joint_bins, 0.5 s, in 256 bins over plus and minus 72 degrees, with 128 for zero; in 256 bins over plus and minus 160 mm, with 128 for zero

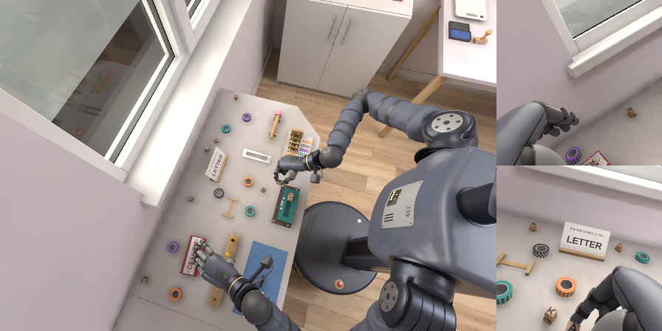R joints 47 37 -76 130 13 -77 96, 440 -13 867, 11 42 -90, 99 -5 10, 4, tips 15 31 124, 16 56 126, 7 45 63, -10 43 56, -22 42 51. L joints 0 42 10 124 45 -61 19, 519 321 934, 36 -22 -91, -93 1 -37, 96, tips 15 12 123, 21 -106 124, 4 -106 125, -13 -107 122, -28 -104 102. Torso joints 663. Base. Camera 407 282 1720, 18 -32 -93, -90 -44 -2

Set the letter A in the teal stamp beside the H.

121 118 115 131 114 127 128 0 128 128 128 128 128 128 128 128 128 128 128 128 128 128 128 128 128 128 128 128 128 128 255 128 128 128 128 128 128 128 128 128 128 128 128 128 128 128 128 128 128 128
